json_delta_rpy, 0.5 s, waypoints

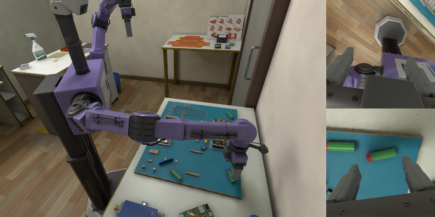R 625 -451 77, 0 0 -100, -23 -97 0, 74. L 293 207 494, 0 0 -100, 0 -100 0, 94. Base. Camera 292 -845 723, 12 80 -59, 98 -19 -5

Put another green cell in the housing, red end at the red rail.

{"right": {"position": {"x": 5.3, "y": -3.5, "z": -2.2}, "rotation": {"roll": 0.0, "pitch": 0.0, "yaw": 2.0}}, "left": {"position": {"x": 0.0, "y": 0.4, "z": -0.1}}}
